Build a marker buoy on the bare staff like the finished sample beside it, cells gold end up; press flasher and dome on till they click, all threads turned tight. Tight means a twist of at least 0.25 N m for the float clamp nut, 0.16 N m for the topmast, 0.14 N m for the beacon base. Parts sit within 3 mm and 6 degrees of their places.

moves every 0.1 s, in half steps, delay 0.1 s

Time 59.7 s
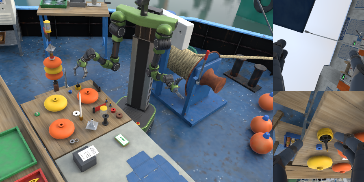C539 R407821681486590459594500467065t500458646i512540646m488541647e474828745 L614772601525442423518581444126t500575645i512426647m488426647e573826728

R637468355494482499500
R641482356494482499500
R645494358494482499500
R647500360494480499500
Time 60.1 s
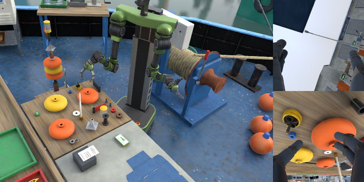C539 R428816660489589456597500476065t500458646i512540646m488541647e475827736 L614772600525442423518581444126t500575645i512426647m488426647e573826728

R647506360496480500500
R647510362496482500500
R647512362496482500500
R648514364494484499500
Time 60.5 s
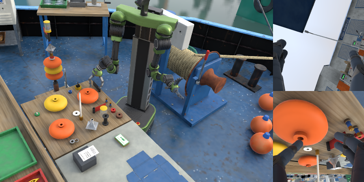C539 R450817639494588454599500486065t500458646i512540646m488541647e479824725 L614772601525442423518581444126t500575645i512426647m488426647e573826728

R648516364496484500500
R648520366496486500500
R648526370498488500500
R644530374500492500500
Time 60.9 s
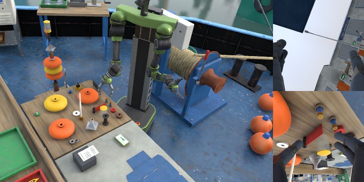C539 R470820621497588452600500493065t500458646i512540646m488541647e484821716 L615772601525442423518581444126t500575645i512426647m488426647e573825728

R631534385504494500500
R613534398506494499500
R590532414508494499500
R568528432508494499500
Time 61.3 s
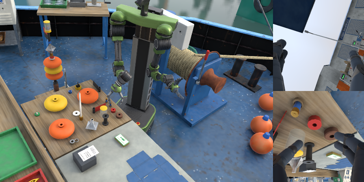C539 R493825601498589454600500497065t500458646i512540646m488541647e494811701 L615772600525442423518581444126t500575645i512426647m488426647e573825728

R542520456
hold
hold
R502498498500500500500
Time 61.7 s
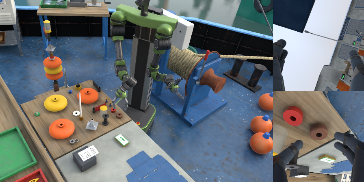C539 R500829594500590457600500499065t500458646i512540646m488541647e497807696 L615772600525442423518581444126t500575645i512426647m488426647e573825728

hold
hold
hold
hold
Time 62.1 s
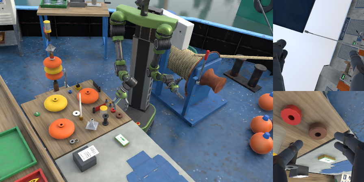C539 R500829593499590457600500499065t500458646i512540646m488541647e497807696 L615772600525442423518581444126t500575645i512426647m488426647e573825728

hold
R496500504
hold
hold
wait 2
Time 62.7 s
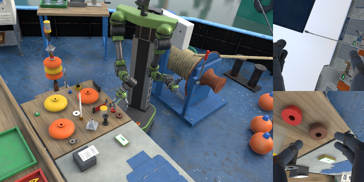C539 R500829594499591457600500499065t500458646i512540646m488541647e497807696 L615772600525442423518581444126t500575645i512426647m488426647e573825728

R496512498
R497524492
R495536486
R495538484
R497538484
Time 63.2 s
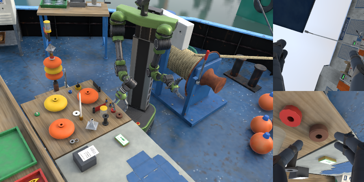C539 R500832592499591458600500499065t500458646i512540646m488541647e496807696 L615772600525442423518581444126t500575645i512426647m488426647e573825728

R497536486
R497532488
R497526490
R499522492
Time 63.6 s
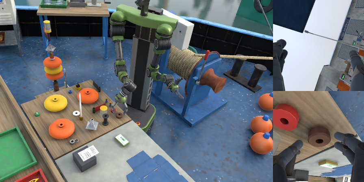C539 R499838590499591458600500499065t500458646i512540646m488541647e496806695 L615772600525442423518581444126t500575645i512426647m488426647e573825728

R501518494
R500512496
hold
hold
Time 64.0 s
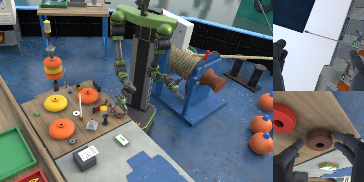C539 R499841588499591458600500499065t500458646i512540646m488541647e496806694 L615772600525442423518581444126t500575645i512426647m488426647e573825728

Rt500504500i500496500m500496500
Rt500505500i500495500m500495500
Rt500505500m500495500
Rt500505500i500495500m500495500
Rt500505500i500495500m500495500
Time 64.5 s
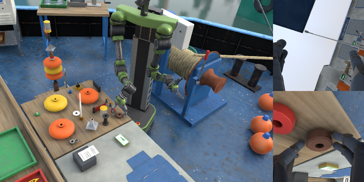C539 R499841588500591457600500499058t500462646i512537646m488537647e496806694 L615772600525442423518581444126t500575645i512426647m488426647e573825728

Rt500505500i500495500m500495500
Rt500505500i500495500m500495500
Rt500502500i500495500m500499500
Rt500500499i500495500
Rt500508498i500495499m500494499
Rt500523493i500485497m500482496
Rt500535486i500474493m500473492
R498498502500500500500t500537484i500471491m500470490
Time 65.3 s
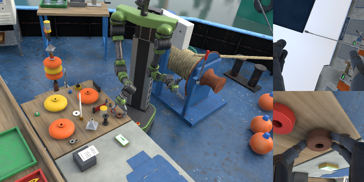C539 R499841588500591458600500499046t500469645i512532646m488532647e496806694 L615772600525442423518581444126t500575645i512426647m488426647e573825728

Ri500470490m500469489
hold
R500498502
hold
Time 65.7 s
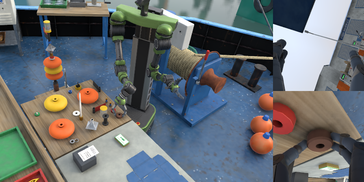C539 R499841588500591458600500499044t500471644i512532646m488532646e496806694 L615772600525442423518581444126t500575645i512426647m488426647e573825728

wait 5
R502482502
R500464504
R497438506500502500500
R491418511
R478404526500504500500
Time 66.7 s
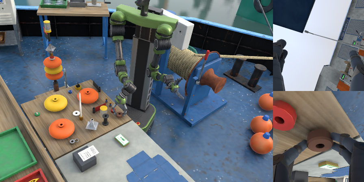C539 R499838588500591458600500499044t500471644i512532646m488532646e496805693 L615772600525442423518581444126t500575645i512426647m488426647e573826728

R462400545
R438408569500500500500
R418422591500498500500
R400442612500496500500
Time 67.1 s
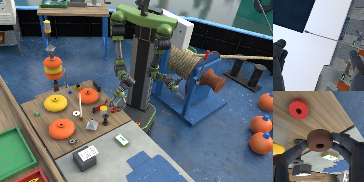C539 R495824593499591458600500498044t500471644i512532646m488532646e495806694 L615772600525442423518581444126t500575645i512426647m488426647e573825729

R387460625500494500500
R378474632500494500500
R374482633
R372486633
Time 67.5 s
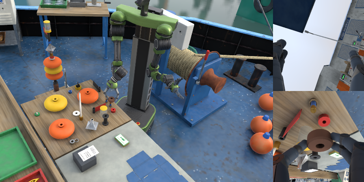C539 R476816612501591458600499501044t500471644i512532646m488532646e485817707 L615772600524442423518581444126t500575645i512426647m488426647e573825728

R370486633
R368486631500502502500
R366486629500504502500t500534485
R367484625500508502500
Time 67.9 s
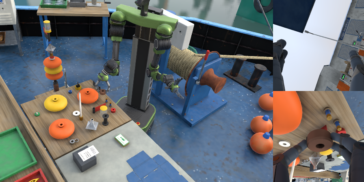C539 R456814631501590457600499501044t500471644i512532646m488532646e477822720 L614772600524442423518581444126t500575645i512426647m488426647e573825728

R365484625500510500500
R365484623502512500500
R365486623502512500500
R365484621500514502500
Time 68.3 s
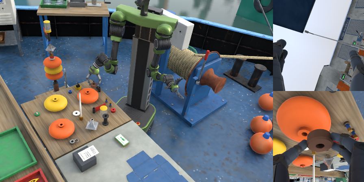C539 R438813647499590457600499497044t500471644i512532646m488532646e473824727 L614772601524442423518581444126t500575645i512426647m488426647e573825728

R365484621500514502500
R363484620500516502500
R363484618502518502500
R363484618502520502500
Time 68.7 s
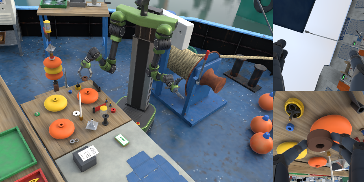C539 R417811665496590457600499490044t500471644i512532646m488532646e467825733 L614772601524441423518581444126t500575645i512426647m488426647e573825728

R365486619500524500500
R365488621500528500500
R367490621500532500500
R371496621500534502500
